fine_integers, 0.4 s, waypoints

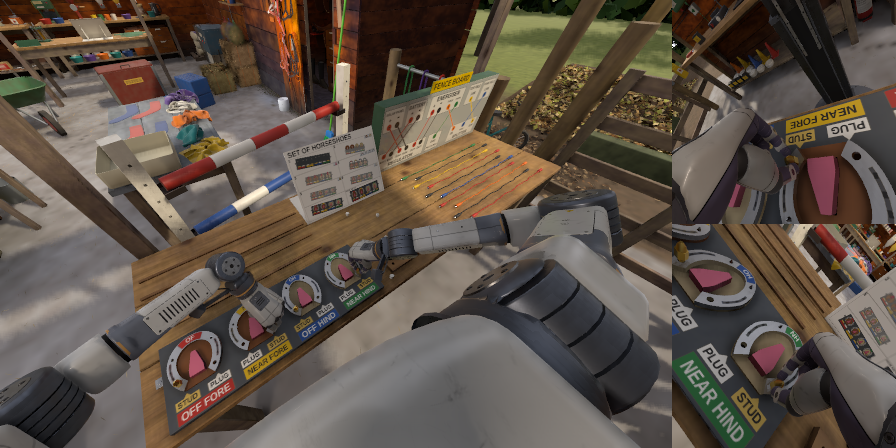R 396 -322 912, -1 0 -100, 92 39 -1, 2, tips 15 35 124, 16 59 125, 7 46 63, -10 42 56, -22 42 51. L 392 -6 912, 0 0 -100, 92 39 0, 4, tips 17 -33 124, 16 -59 126, 6 -45 65, -10 -42 57, -21 -41 52. Base. Camera 115 -43 1573, 55 -37 -75, -55 -83 0
39621,-32199,91198,-17285,-26149,92,237,1526,3471,12425,1571,5861,12539,679,4556,6305,-1004,4240,5588,-2199,4181,5061,39228,-596,91198,17389,26126,-45,398,1713,-3280,12431,1571,-5885,12577,634,-4471,6485,-994,-4194,5739,-2141,-4109,5203,0,0,0

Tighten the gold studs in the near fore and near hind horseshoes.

39846,-32323,91188,-25880,-17854,41,0,1703,4537,12113,1736,4792,12184,672,4500,6359,-1054,4191,5653,-2162,4184,5047,39179,-608,91119,25671,18157,18,0,1652,-3844,12277,1667,-5143,12375,628,-4476,6451,-1002,-4197,5735,-2148,-4130,5130,-1,13,-3
